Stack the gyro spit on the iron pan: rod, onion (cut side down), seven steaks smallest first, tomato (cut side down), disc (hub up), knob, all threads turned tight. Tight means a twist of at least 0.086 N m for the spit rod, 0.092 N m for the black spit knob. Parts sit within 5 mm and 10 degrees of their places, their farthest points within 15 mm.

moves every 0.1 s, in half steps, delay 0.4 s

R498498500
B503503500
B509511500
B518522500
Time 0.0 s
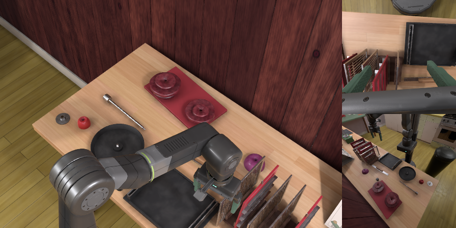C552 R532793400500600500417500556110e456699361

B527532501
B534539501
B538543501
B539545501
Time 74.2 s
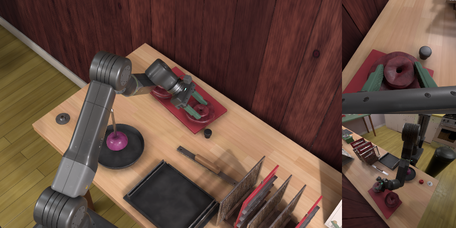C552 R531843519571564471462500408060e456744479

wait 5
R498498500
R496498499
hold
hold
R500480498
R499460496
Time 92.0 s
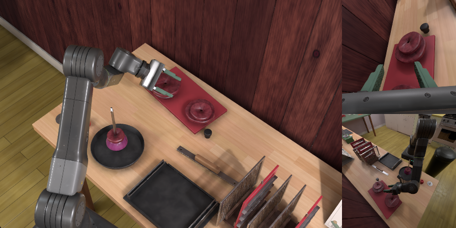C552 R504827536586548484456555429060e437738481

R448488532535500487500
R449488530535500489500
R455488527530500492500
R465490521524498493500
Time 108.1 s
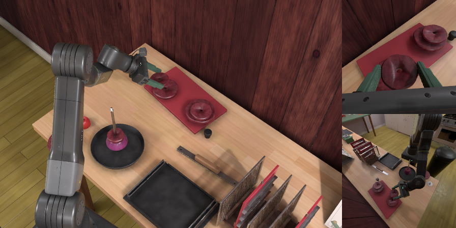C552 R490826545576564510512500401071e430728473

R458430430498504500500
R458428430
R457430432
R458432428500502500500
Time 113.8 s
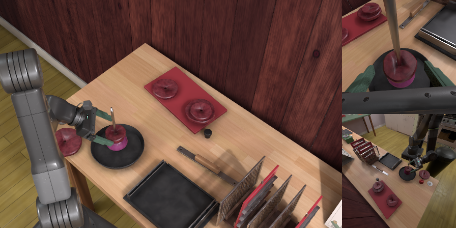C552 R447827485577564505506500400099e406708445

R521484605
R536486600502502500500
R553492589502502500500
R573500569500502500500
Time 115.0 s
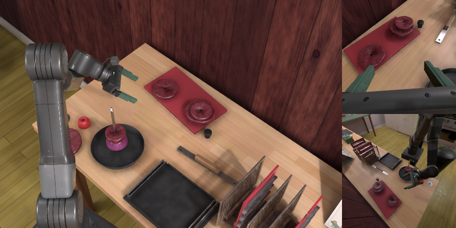C552 R471822527577564501501500400099e417718463

R603522485502502498500
R601520485
R597518486500502500500
R580516488
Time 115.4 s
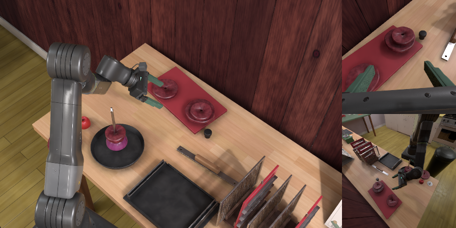C552 R495827524576565500500500400099e431721466

R563512491
R544508493
R528504494
R511502496
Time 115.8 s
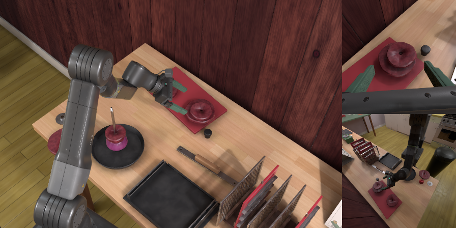C552 R517832521576565498498500400099e445726467

R502500498
hold
hold
hold
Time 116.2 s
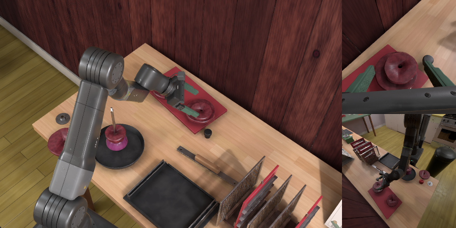C552 R526834520576565498498500400099e452729467

hold
R498498498
hold
R498498498
R498498498
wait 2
R505508497500494500500
R513520497500490500500
R519534496500488500500
R523540499500488500500
R519532498
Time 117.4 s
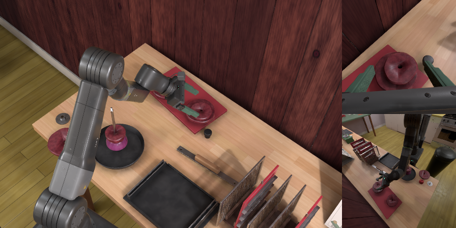C552 R526834520576564498498500400099e452729467

R513520499
R504508499
R500502498
hold
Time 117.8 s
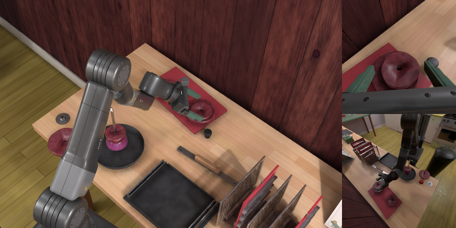C552 R530840520576564505506499400099e458732468

R498498498502500500460
R498498498502500500460
R500498498500500498460
R500500500500500498460
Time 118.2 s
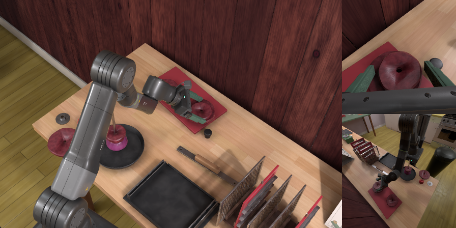C552 R531843520576564505507500400099e460734469

R498500500500500500490
R498500498500500500490
R498500498500500500490
hold
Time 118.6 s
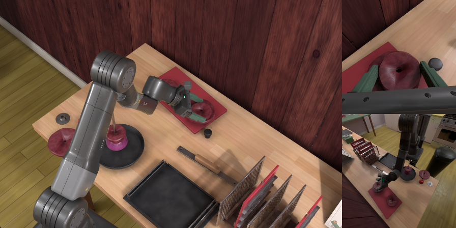C552 R531843520577564506507500400081e460734469

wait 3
R500482500
R498462498
R489444494
R478438489
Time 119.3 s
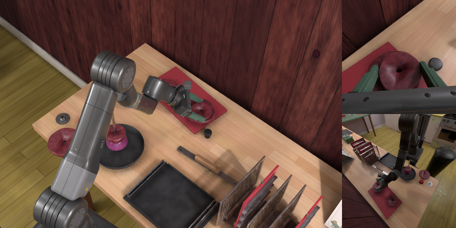C552 R531843520576564506507500400081e460734469

R461438481500504500500
R444438474
R431436467500504500500
R426434464500506500500
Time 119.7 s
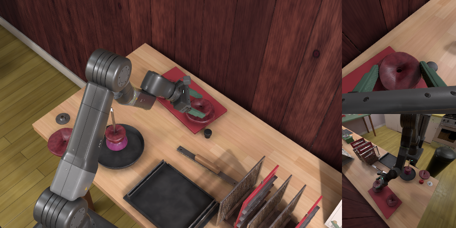C552 R530835519576564506507500400081e457729465

R426432464498506500500
R426432464498506500500
R424434463500506500500
R424434463500506500500
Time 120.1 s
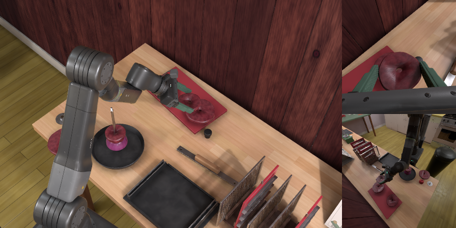C552 R517821513576564504504501400081e447718457

R424432465500506500500
R424432465500506500500
R424434463500506500500
R422438463500508500500
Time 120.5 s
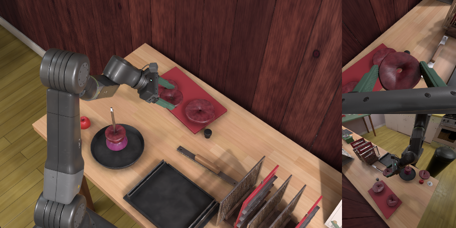C552 R500806506577564500500500400081e434708445

R417448460
R411462459500506500500
R411482459500506500500
R414498461498506502500
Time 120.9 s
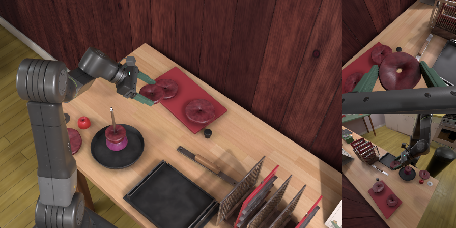C552 R483792498577564497496501400081e424701430

R429510469498506502500
R444516474
R463518482500504500500
R480514490
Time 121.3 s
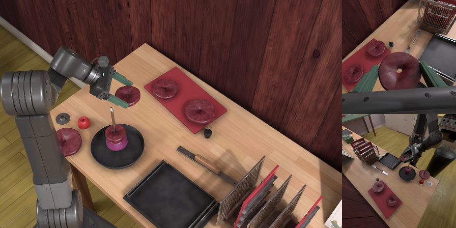C552 R464786489577564494492500400081e418697418

R491508494
hold
hold
hold
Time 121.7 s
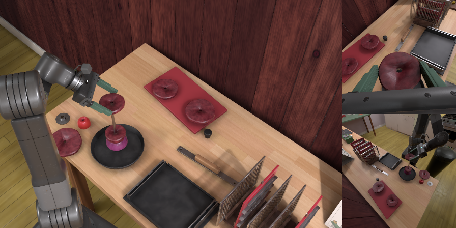C552 R453789484576564492489500401081e415697416

hold
hold
R502500500
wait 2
R502498498
hold
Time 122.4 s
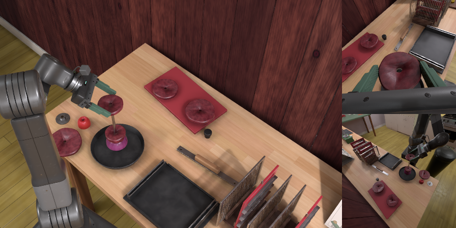C552 R452789484576564491489500401081e415697417

R500500498
R500510498
R500522498
R500528498
R500528500
R500530500
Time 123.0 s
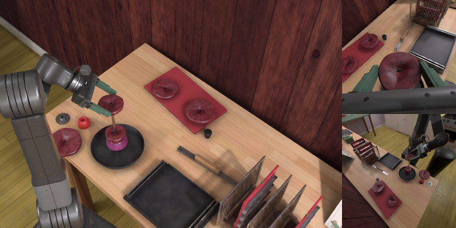C552 R452790484576564491489500401081e415697417

R502536498
R502562498
R502584498
R502596498
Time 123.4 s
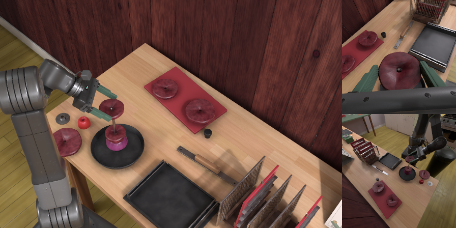C552 R452795484577564491489500401081e414698421

R502596498
R502592498
R502584498
R502570498
